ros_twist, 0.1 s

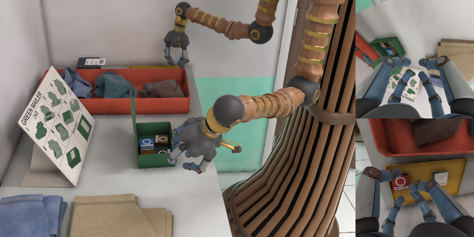R 483 -534 70, 19 4 -98, 66 -74 10, 43, tips 0 -60 179, 0 -8 168, -8 3 170, -60 0 179. L 517 417 198, 36 -43 -83, -46 69 -56, 37, tips 0 29 179, 28 0 179, 0 -28 179, -28 0 179. Base. Camera 628 1433 976, -8 -84 -53, -100 8 2

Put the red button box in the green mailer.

right_twist: {linear: {x: -0.004, y: -0.003, z: -0.077}, angular: {x: 0.00, y: 0.00, z: 0.00}}
right_gripper: {position: 0.028}
right_thumb: {thumb_x: 0.000, thumb_y: 0.000, thumb_z: 0.000}
right_index: {index_x: 0.000, index_y: 0.000, index_z: 0.000}
right_middle: {middle_x: 0.000, middle_y: 0.000, middle_z: 0.000}
right_ring: {ring_x: 0.000, ring_y: 0.000, ring_z: 0.000}
left_twist: {linear: {x: 0.000, y: 0.000, z: 0.000}, angular: {x: 0.00, y: 0.00, z: 0.00}}
left_gripper: {position: 0.038}
left_thumb: {thumb_x: 0.000, thumb_y: 0.000, thumb_z: 0.000}
left_index: {index_x: 0.000, index_y: 0.000, index_z: 0.000}
left_middle: {middle_x: 0.000, middle_y: 0.000, middle_z: 0.000}
left_ring: {ring_x: 0.000, ring_y: 0.000, ring_z: 0.000}
cmd_vel: {linear: {x: 0.000, y: 0.000}, angular: {z: 0.00}}
